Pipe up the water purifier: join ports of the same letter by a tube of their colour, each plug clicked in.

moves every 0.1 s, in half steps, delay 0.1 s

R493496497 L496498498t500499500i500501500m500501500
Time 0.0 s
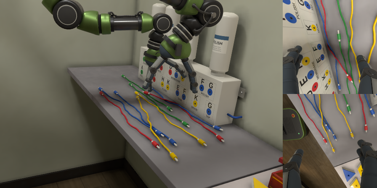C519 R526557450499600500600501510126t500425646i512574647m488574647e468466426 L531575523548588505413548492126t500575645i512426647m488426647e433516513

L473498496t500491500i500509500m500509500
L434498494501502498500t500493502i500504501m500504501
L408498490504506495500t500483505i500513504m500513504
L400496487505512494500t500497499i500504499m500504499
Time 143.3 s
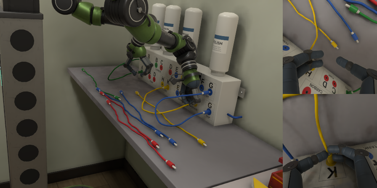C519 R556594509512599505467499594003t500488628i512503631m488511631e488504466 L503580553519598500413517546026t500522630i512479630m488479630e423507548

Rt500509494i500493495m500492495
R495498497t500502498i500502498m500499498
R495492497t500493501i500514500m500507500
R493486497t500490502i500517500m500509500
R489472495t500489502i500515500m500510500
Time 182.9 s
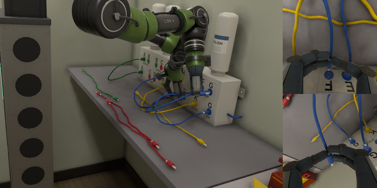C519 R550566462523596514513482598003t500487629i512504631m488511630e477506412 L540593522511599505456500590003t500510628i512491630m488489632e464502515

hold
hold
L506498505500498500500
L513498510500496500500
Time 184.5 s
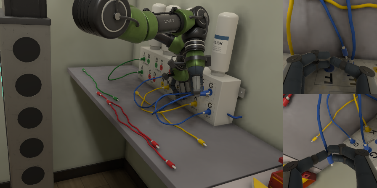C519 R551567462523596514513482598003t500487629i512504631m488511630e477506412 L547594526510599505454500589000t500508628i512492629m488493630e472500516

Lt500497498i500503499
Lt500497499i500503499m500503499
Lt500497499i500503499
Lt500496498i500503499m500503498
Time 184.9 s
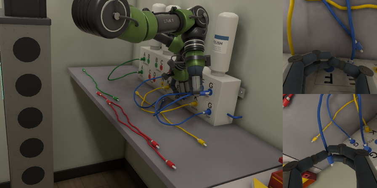C519 R550566462523596514513482598003t500487629i512504631m488511630e477506412 L547593525510599505454500589000t500506627i512494629m488495629e472500516

Lt500500501i500500501m500501500
Lt500501501i500499501m500500501
hold
R488496497503506499500 L494488495t500502501i500498501m500499501
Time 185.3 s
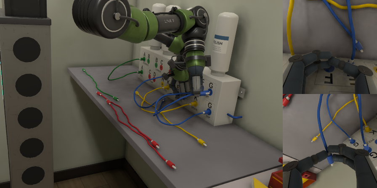C519 R550566462523596514513482598003t500487629i512504631m488511630e477506412 L547594526510599505454500589000t500506628i512495629m488496630e472500516

R473492492510518498500 L488468488t500508501i500493501m500493500
R456488486515528496500 L483450484t500514501i500487501m500486500
R445486481518536495500 L482440481499498497500t500514501i500486500m500485500
R439484479518540495500 L480440482497496497500i500490500
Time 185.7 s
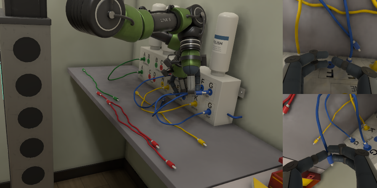C519 R546565461526595517523477594003t500487629i512504631m488511630e474505410 L545588524511599505454500589011t500515629i512487630m488488630e468501516

R437482480516542494500 L481442484495494496500
R434482481514544493500 L482444487495494497500t500502500
R432480480511546494500 L484446488493494497500
R430480479511548494500 L484446488493494497500
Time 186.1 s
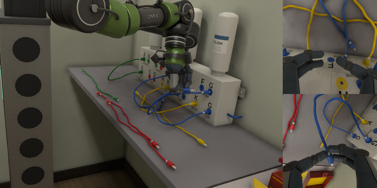C519 R536562457534592518544467584003t500487629i512504631m488511630e467502401 L542579521513599503451503587025t500522629i512479630m488480630e461503516

R430480479510548493500 L481446489493494497500
R429482478510548493500 L480448491493492497500
R430480481507548494500 L480452495494492495500
R432480484506548496500 L479458503494490495500
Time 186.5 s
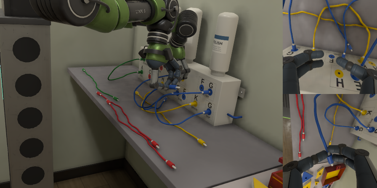C519 R525559454542590513564461567003t500487629i512504631m488511630e463498390 L540570519515599500448508585026t500522629i512479630m488479630e456505517

R436478490503548499500 L479466512496488494500
R438478496501548503500t500507496i500494496m500494497 L478474523496486494500
R438476500500548504500t500508495i500493495 L479482532497484492500
R440476501499548506500t500510494i500492495m500492496 L478488538497482492500
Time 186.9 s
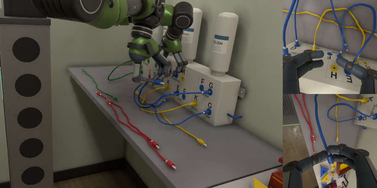C519 R515556452544590503579460546003t500487629i512504631m488511630e467495381 L537565521518598498443512581026t500522629i512479630m488479630e451506518

R440474501498548508500t500511493i500491494 L477490540500480491500
R439474503500548509500t500512493i500490494m500491495 L475490539500480491500
R439474503500548509500t500511493i500491494 L475490539500480491500
R444478503500546509500t500509494i500492495m500492496 L478490538500482491500
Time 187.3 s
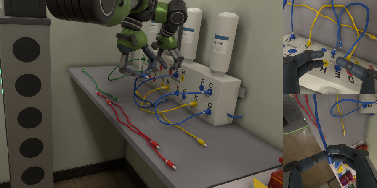C519 R505552452540591491590463523002t500488628i512503630m488511630e473495379 L533563528523597500435516574026t500522629i512479630m488479630e446506519

R449478501501542507500t500508496i500493496m500493497 L480492535501484494500
R458482500502534505500t500505498i500495498m500496498 L483494527501486494500
R469486501502526505500 L488494521500490496500
R480492500501516503500i500495497 L491496514
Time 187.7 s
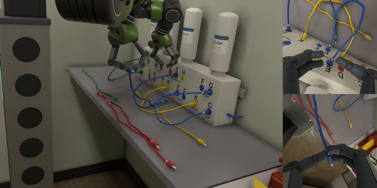C519 R497549452534593483594466503003t500488629i512504631m488511631e478495377 L530562533527596502429518568026t500522629i512479630m488479630e441507520

Rt500506497
R494498499500504500500 L497498503500498500500
hold
hold
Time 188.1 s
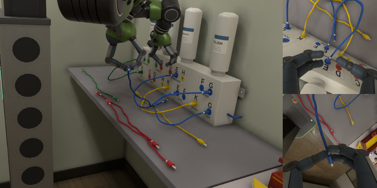C519 R495548452532593481594467496003t500487629i512504631m488511631e479495377 L529561534528596502428519566026t500522629i512479630m488479630e440507520

L498500499
hold
B494496500
B482489501
B470482501
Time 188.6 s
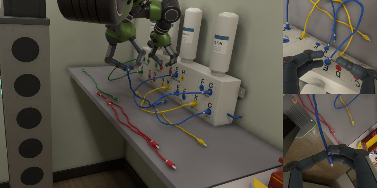C519 R495548451531593481594467496003t500487629i512504631m488511631e478495376 L529562534528596502428519566026t500522629i512479630m488479630e440507519

B461476502
B454472502
B449469502
B449469502
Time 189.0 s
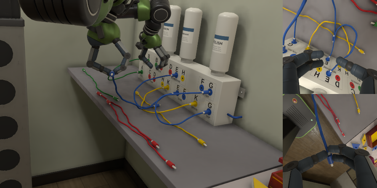C519 R483548432532593481594467496003t500487629i512504631m488511631e470495360 L517561515528596503427519566026t500522629i512479630m488479630e429507503

B452471502
B459475501
B468481501
B478487501
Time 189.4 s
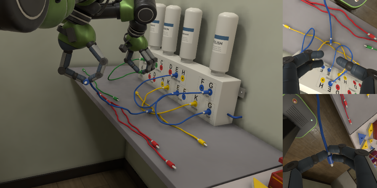C519 R470548412532593482594467497003t500487629i512504631m488511631e457495339 L504561495528596503427519566026t500522629i512479630m488479630e417507482

B490494501
hold
hold
hold
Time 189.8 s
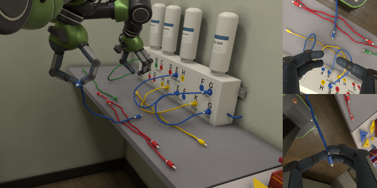C519 R468548408532593482594467497003t500487629i512504631m488511631e453495334 L502561491528596503427519565026t500522629i512479630m488479630e413507476

hold
hold
hold
hold
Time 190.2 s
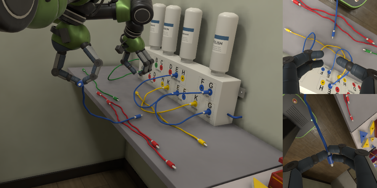C519 R469548409532593481594467497003t500487629i512504631m488511631e454495334 L502561492528596503427519565026t500522629i512479630m488479630e413507476

hold
hold
L502532496502502505500
L501562489502504510500
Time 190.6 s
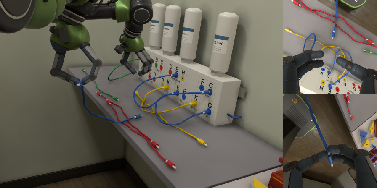C519 R469548409532593482594467497003t500487629i512504631m488511631e453495334 L502562492528596503427519565026t500522629i512479630m488479630e413507476

L501584483504506515500
L502590481504508515500
L501590483504508515500
L501588483504506515500
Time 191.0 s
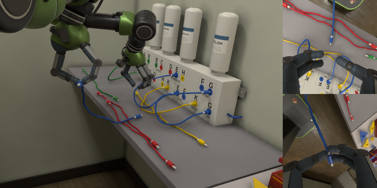C519 R469548409532593482594467497003t500487629i512504631m488511631e453495334 L503575489520598504428512568026t500522629i512479630m488479630e418506476

L500578485503506512500
L500564487502504510500
L500548491501504507500
L499534493502502505500
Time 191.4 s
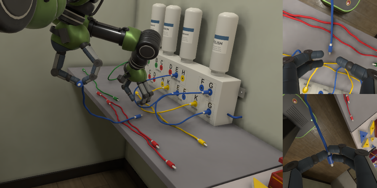C519 R469548409532593482594467497003t500487629i512504631m488511631e453495334 L503588487513599505429505571026t500522629i512479630m488479630e425505475

hold
L496508498
hold
hold
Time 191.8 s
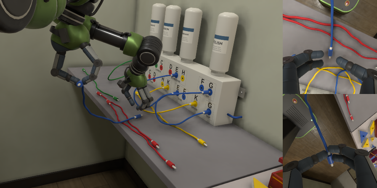C519 R469548409532593482594467497003t500487629i512504631m488511631e453495334 L503591486511599506430503571026t500522629i512479630m488479630e428505475

hold
L498524499t500499500i500501500m500501500
L496548498500502500500t500494497i500504498m500504498
L496560498t500498499i500501499m500501499
L496554498t500493497i500505498m500505498
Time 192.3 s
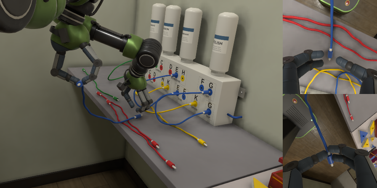C519 R469548409532593482594467497003t500487629i512504631m488511631e453495334 L503595486511599506430503571023t500521629i512480630m488480630e430504475

L498542499t500500501i500500501m500500501
L498528499t500495498i500504499m500504499
L498516499t500503503i500499502m500499502
Lt500503502m500499501
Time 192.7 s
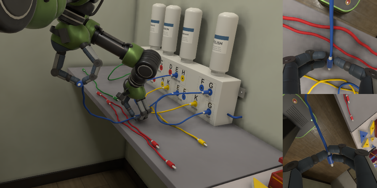C519 R469548409532593482594467497003t500487629i512504631m488511631e453495334 L503602486511599506430503572017t500517628i512483629m488483629e434503474

hold
L497502501t500498502i500503501m500504501
Li500505500m500505500
Lt500497501
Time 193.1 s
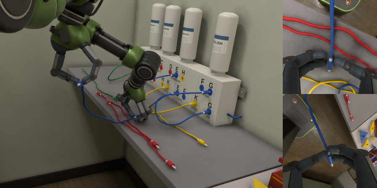C519 R469548409532593482594467497003t500487629i512504631m488511631e453495334 L503603486511599506430503572017t500517628i512483630m488483631e435503474

Lt500496501i500505500m500505500
Lt500496501i500505500m500505500
Lt500501501i500505500m500500499
Li500505500m500499499
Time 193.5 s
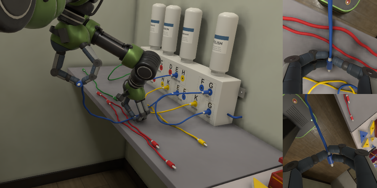C519 R469548409532593482594467497003t500487629i512504631m488511631e453495334 L502603486511599506430503572008t500513629i512489630m488487631e435503474

Li500505500
Li500505500
Li500505500
L497504501i500505500
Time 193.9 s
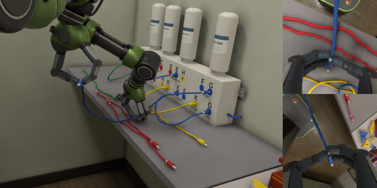C519 R469548409532593482594467497003t500487629i512504631m488511631e453495334 L503603486511599506430503572007t500514628i512494631m488486631e435503474

Li500505500
Lt500498500i500502499m500502499
Lt500493496i500505496m500506497
Lt500488493i500508494m500510495
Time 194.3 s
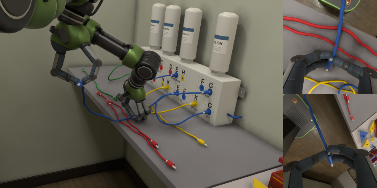C519 R469548409532593482594467497003t500487629i512504631m488511631e453495334 L503603486511599506430503572006t500514629i512496631m488486631e435503474

Lt500488492i500509494m500510495
hold
Lt500489494
hold
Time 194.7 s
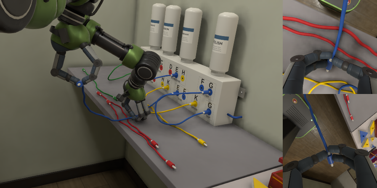C519 R469548409532593482594467497003t500487629i512504631m488511631e453495334 L503604486511599506430503572003t500512627i512497629m488488630e435503474

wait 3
L497500501
hold
L497496501
L496480500
L496462498t500491495i500508496m500508496
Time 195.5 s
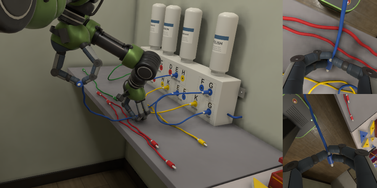C519 R469548409532593482594467497003t500487629i512504631m488511631e453495334 L503603486511599506430503572003t500512627i512496630m488488630e435503474

L496456498t500493496i500506497m500506497
L495462497
L496476498
hold
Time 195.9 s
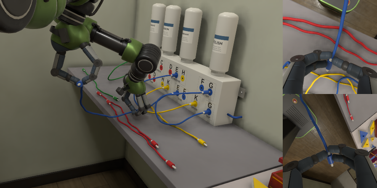C519 R469548409532593482594467497003t500487629i512504631m488511631e453495334 L502597486511599506430503572003t500512628i512496630m488488630e431504475

hold
hold
R513502495500488496500 L500464500498504499500
R528504491501476489500 L500426500497508497500
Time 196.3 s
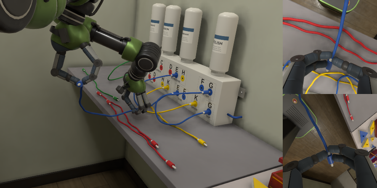C519 R469548409532593482594467497003t500487629i512504631m488511631e453495334 L502596486511599506430503572003t500512628i512496630m488488630e430504475

R541508488500466485500 L503400499497510497500
R543508489500460485500 L504394500497512497500t500492496i500507496m500507497
R544512492502458486500 L511402501497510497500t500491495i500508495m500508496
R542514495501458487500 L515414500498508499500t500489494i500509495m500509496
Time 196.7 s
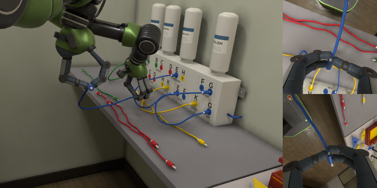C519 R475549407540591488591461512003t500487629i512503631m488511631e452494332 L503583485513599504434506575003t500512628i512496630m488488630e424506475

R543518498501458489500 L520434500498506499500t500489493i500509494m500509495
R543518502502456492500 L524454500t500490494i500508495
R544520505500456496500 L525472498500504500500t500493496i500507496m500507496
R543520507499454497500 L525484498
